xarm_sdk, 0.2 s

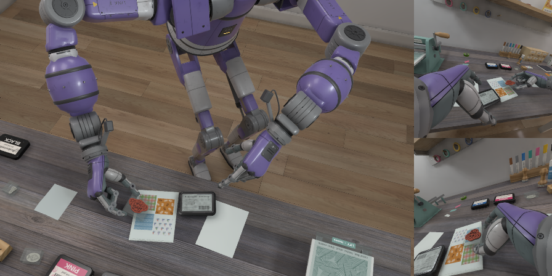R 475 -512 33, 60 52 -61, 66 -75 0, 30, tips 15 15 124, 14 75 125, 6 45 63, -10 43 55. L 535 -269 113, -44 -55 -71, -78 63 0, 59, tips 15 4 124, 15 -97 125, 6 -44 74, -10 -40 66. Camera 975 -540 878, -56 28 -78, 44 90 0
right.set_servo_cartesian([475.2, -512.4, 32.7, -180.0, -52.2, 41.0])
right.set_gripper_position(262)
right.move_thumb(15.0, 15.2, 124.4)
right.move_index(14.3, 74.7, 125.0)
right.move_middle(6.3, 44.8, 62.6)
right.move_ring(-10.2, 43.1, 55.3)
left.set_servo_cartesian([535.1, -268.6, 113.2, -180.0, -45.0, -128.9])
left.set_gripper_position(523)
left.move_thumb(15.0, 3.6, 124.2)
left.move_index(14.8, -97.0, 125.0)
left.move_middle(6.0, -44.0, 74.5)
left.move_ring(-10.0, -39.9, 65.7)

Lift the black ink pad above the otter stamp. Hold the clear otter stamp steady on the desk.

right.set_servo_cartesian([469.0, -551.7, 27.7, -180.0, -52.2, 41.5])
right.set_gripper_position(128)
right.move_thumb(17.5, 45.3, 117.3)
right.move_index(18.4, 46.8, 117.2)
right.move_middle(6.3, 44.8, 62.5)
right.move_ring(-10.1, 43.2, 55.2)
left.set_servo_cartesian([535.2, -268.3, 113.0, -180.0, -44.9, -128.9])
left.set_gripper_position(527)
left.move_thumb(15.4, 4.2, 124.2)
left.move_index(14.9, -97.0, 125.0)
left.move_middle(6.0, -44.0, 74.6)
left.move_ring(-10.0, -39.9, 65.8)
